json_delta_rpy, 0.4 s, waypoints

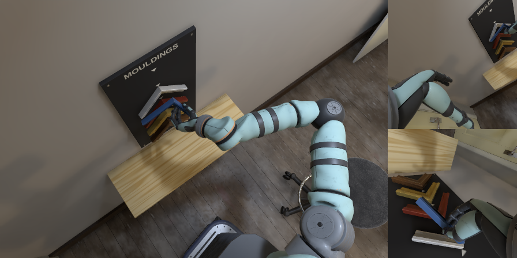R 537 -268 393, 82 -48 -31, 32 84 -44, 10, tips 13 27 104, 18 50 105, 4 51 105. L 283 193 638, 0 0 -100, -100 0 0, 81, tips 13 10 103, 18 -89 104, 3 -89 105. Base. Camera 267 -30 1235, 22 -24 -95, -75 -66 0

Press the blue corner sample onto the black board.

{"right": {"position": {"x": 23.9, "y": -6.2, "z": 60.0}, "rotation": {"roll": -13.6, "pitch": -4.9, "yaw": 11.9}, "grip": 0.00, "thumb": {"thumb_x": 2.3, "thumb_y": 15.0, "thumb_z": -5.0}, "index": {"index_x": -1.0, "index_y": -10.3, "index_z": -3.9}, "middle": {"middle_x": 0.1, "middle_y": -4.5, "middle_z": -2.0}}, "left": {"position": {"x": -0.1, "y": -0.1, "z": 0.0}, "rotation": {"roll": -0.1, "pitch": 0.0, "yaw": 0.0}}, "base": {"forward": 0.0, "left": 0.1, "turn_left": 0.0}}
